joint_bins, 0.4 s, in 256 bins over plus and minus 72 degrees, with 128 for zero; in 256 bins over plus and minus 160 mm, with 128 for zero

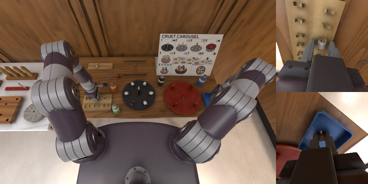R joints 47 68 7 76 0 27 -1, 385 -531 23, 0 -1 -100, -71 -70 0, 21. L joints 16 41 41 88 1 10 74, 395 285 29, -1 0 -100, 100 3 -1, 41. Torso joints 782. Base. Head 0 62. Camera 8 -1 839, 47 0 -88, 0 -100 0

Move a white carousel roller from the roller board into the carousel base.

128 128 128 127 128 129 128 108 128 128 128 128 127 129 129 41 128 128 128 128 128 128
